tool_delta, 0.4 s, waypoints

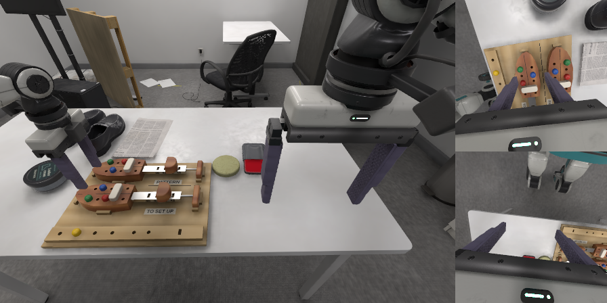R 130 257 195, 0 100 0, -100 0 1, 128. L -382 411 378, 0 100 0, -1 0 100, 69. Base. Camera 534, 0 66 75, 100 0 0

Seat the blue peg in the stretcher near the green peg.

R500500500 L552472445501500500534 B500500500
